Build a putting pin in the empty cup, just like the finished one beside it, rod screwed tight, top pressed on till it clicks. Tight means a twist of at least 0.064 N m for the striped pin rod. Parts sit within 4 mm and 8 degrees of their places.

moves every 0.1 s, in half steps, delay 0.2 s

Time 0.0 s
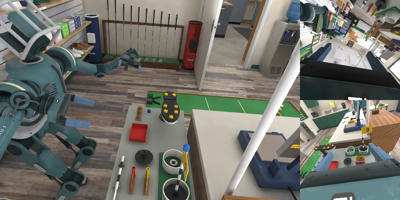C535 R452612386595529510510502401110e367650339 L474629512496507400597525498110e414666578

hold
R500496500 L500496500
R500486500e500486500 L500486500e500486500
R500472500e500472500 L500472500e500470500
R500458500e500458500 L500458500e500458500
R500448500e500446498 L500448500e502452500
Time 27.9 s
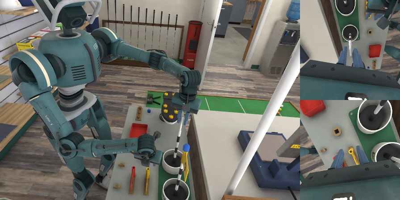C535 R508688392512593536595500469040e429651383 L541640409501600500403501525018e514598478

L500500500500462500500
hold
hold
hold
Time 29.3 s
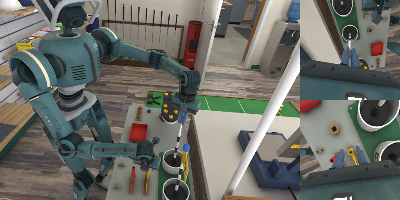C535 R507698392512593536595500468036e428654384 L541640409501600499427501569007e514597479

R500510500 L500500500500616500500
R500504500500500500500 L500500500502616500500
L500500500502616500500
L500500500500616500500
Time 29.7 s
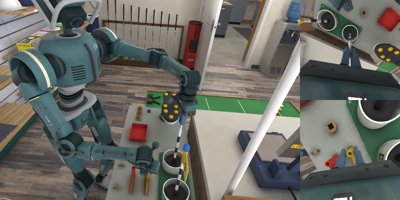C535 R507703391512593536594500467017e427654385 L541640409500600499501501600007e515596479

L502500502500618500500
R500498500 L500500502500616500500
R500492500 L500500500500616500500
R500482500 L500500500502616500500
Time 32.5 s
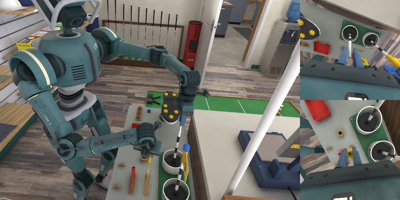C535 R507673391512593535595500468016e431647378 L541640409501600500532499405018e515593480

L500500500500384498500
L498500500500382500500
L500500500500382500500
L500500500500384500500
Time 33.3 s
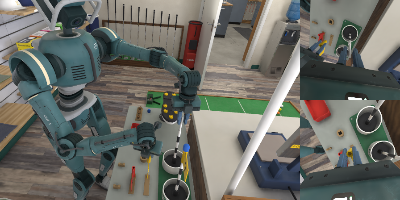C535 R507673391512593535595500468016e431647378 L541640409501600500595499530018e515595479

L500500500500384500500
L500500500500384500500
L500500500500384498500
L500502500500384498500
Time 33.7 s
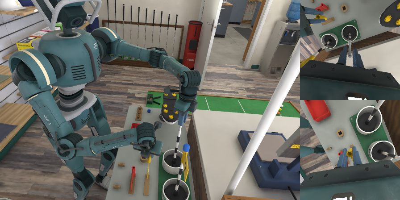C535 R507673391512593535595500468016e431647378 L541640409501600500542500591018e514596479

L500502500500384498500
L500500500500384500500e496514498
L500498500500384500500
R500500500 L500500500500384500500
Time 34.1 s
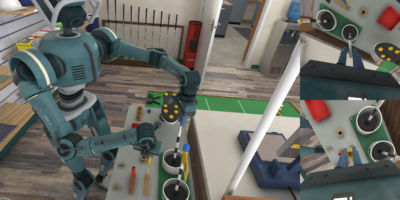C535 R507673391512593536595500468016e431647378 L541640409501600500462500593018e514597479

L500502500500384498500
L500500500500388498482
L498500500500406500500
L498500500500432500500
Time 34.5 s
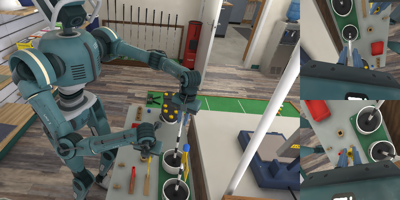C535 R507673391512593535595500468016e431647378 L541640409501600500406501535017e514599478

L500500500500462500500
hold
hold
hold
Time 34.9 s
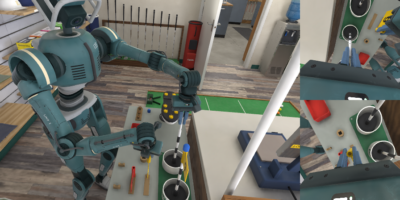C535 R507673391512593535595500468016e431646378 L541640409501600500400501493007e514599478

L500500500500524500500
L500500500500550500500
L500500500500580500500
L500500500500602500500
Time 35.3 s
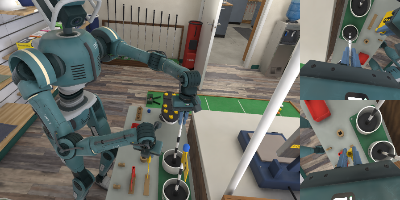C535 R507673391512593535595500468016e431646378 L541640409501600500400501510007e514599478

L500500500500614502500
L500500500500616502500
L500500500500616502500
L500500500500616500500
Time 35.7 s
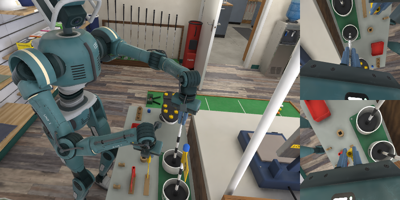C535 R507673391512593535595500468016e431646378 L541640409501600500428501569007e514598479

L500500500500616500500
L500500500500616500500
L500500500502616500500
L500500500502616500500
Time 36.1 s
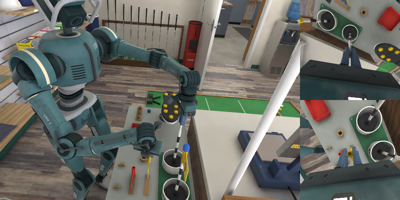C535 R507673391512593535595500468016e431646378 L541640409501600499512501599007e515596479

L500500502502616500500
L502500502502616500500
L502500502502616500500
L502500502502616500500
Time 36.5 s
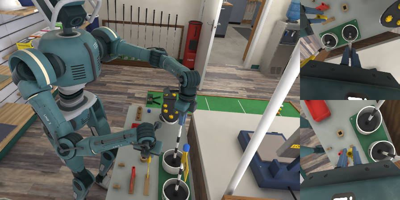C535 R507673391512593536595500468016e431647378 L541640409501600499575500566007e515595480

L500500502502616500500
L500500502502616500500
L500500500502616498500
L500500500502616498500
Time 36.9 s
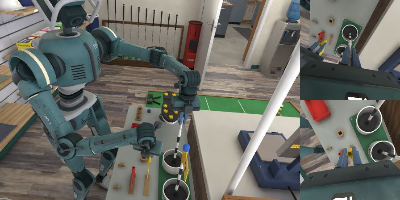C535 R507673391512593536595500468016e431646378 L541640409500600499598499480007e515594480

L502500500502616498500
L502500502502616498500e500500498
L502500500502616498500
L502500500500616498500
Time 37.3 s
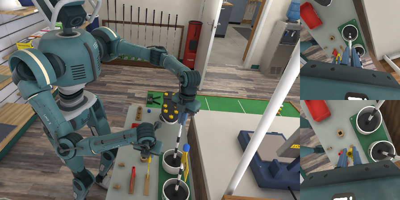C535 R507673391512593535595500468016e431647378 L541640409500600499560499420007e515594480

L502500500500618498500
L500500500500618498500
L500500500500616498500
L502500500500612498500
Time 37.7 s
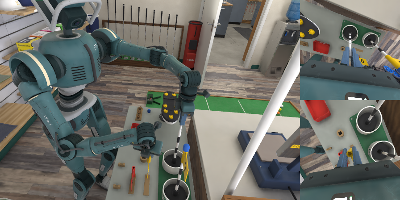C535 R507672391512593535595500468016e431648377 L541640409500600499481499402007e515593480

L502500500500594500500
L502500500500564498511
L500500500500516498500
L500500500500468498500
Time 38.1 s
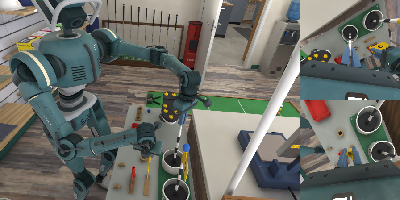C535 R507673391512593535595500468016e431648377 L541640409500600499421500438007e515593480

L500500500500428500500
L500500500500402500500
L500500500500390500500
L498500500500390500500
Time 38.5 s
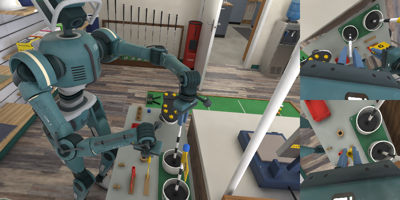C535 R507673391512593536595500468016e431648377 L541640409501600499442500419018e515593480

L498500500500390500500
L500500500500390500500
Re500498500 L500500500500388500500e498510498
L500500498500390498500
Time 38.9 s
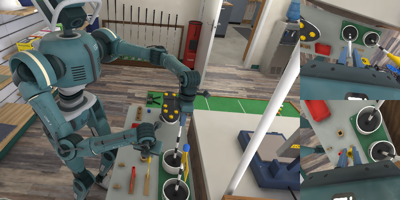C535 R507673391512593536595500468016e431648377 L541640409501600500526499403018e515593480

L500502500500390498500
L500502500500388500500
L500500502500388500500
L500500500500390500500
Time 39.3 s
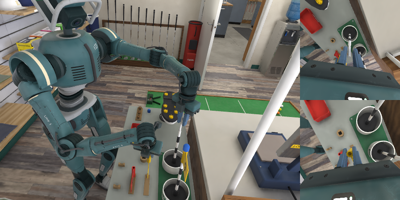C535 R507673391512593536595500468016e431647377 L541640409501600500582499442018e515595479

L500500500500390498500
L500500500500388498500
L500500500500388498500
L500500500498390500500
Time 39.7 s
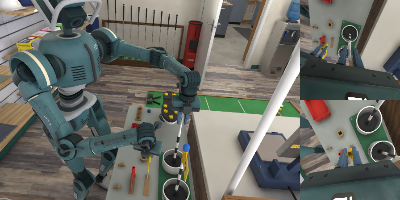C535 R507673391512593535595500468016e431647377 L541640409501600500596499527018e515595479

L500500500498390500500
L500500500500390500500
L500500500500388500500
L500500500500388500500
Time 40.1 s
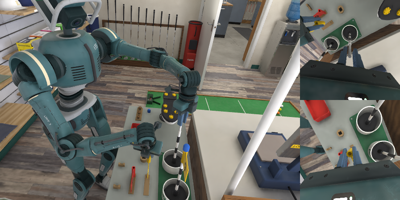C535 R507673391512593535595500468016e431647377 L541640409501600500549500587018e515596479

L500500500500390500500e498510496
L500500500500394500482
L500500500502412498500
L500500500502434498500
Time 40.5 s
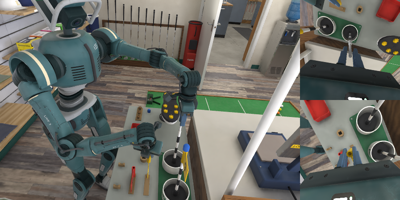C535 R508672391512593535595500468016e431647377 L541640409500600499482501598018e514597479

L500500500500464500500
L500500500
L500500500500498500500
hold
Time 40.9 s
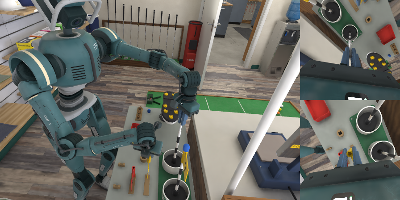C535 R507673391512593536595500468016e431647377 L541640409501600500445501584007e514598479

hold
hold
L500500500500522500500
L500500500500548500500
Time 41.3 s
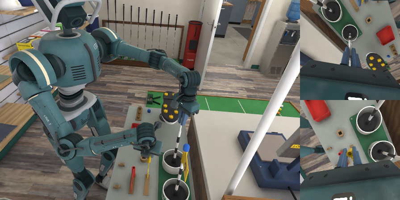C535 R507673391512593535595500468016e431647377 L541640409501600500445500584007e514598479

L500500500500578500500
L500500500500598502500
L500500500500608502500
L500500500500610500500
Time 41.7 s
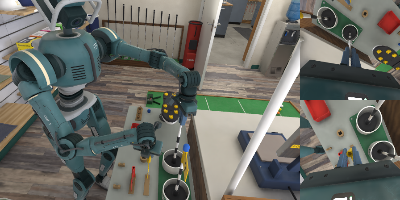C535 R507673391512593535595500468016e431647377 L541640409501600500492500600007e514597479

L500500502502610500500
L500500502502610500500
L500500502502610500500
L500500502502612500500
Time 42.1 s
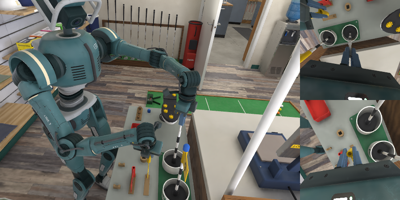C535 R507673391512593536595500468016e431647377 L541640409501600499572500570007e515596480

L502500502502610500500
L502500502502610500500
L500500502502610500500
L500500500502612498500
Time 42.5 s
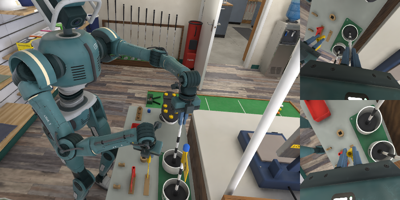C535 R507673391512593536595500468016e431647377 L541640409500600499600500508007e515595480

L500500500502612498500
L502500500502610498500
L502500500502610498500
L500500500500612498500
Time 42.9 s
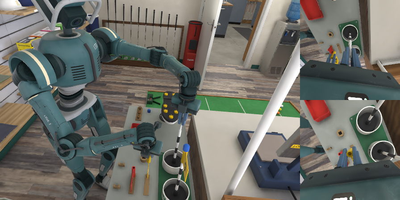C535 R507673391512593535595500468016e431647377 L541640409500600499570499428007e515594480

L500500500500612500500
L500500500500612500500
L500500500500612500500
L500500500500612502500
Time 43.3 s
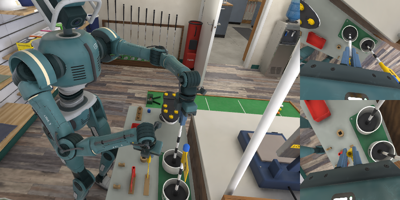C535 R507673391512593535595500468016e431647377 L541641409501600499498499400007e515593480

L500500500502612502500
L500500500502608500500
L500500500502590500500
L500500502500566500500
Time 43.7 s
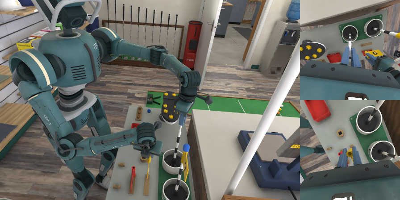C535 R507673391512593536595500468016e431647377 L541641409501600499435500424007e515593480

L500500502500538500500
hold
L500500500
hold
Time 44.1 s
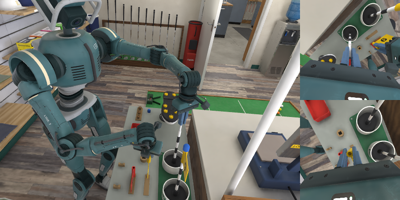C535 R507673391512593535595500468016e431647377 L541641409500600499415500447007e515593480

L500500500502500500523
hold
L500498500
L500498500
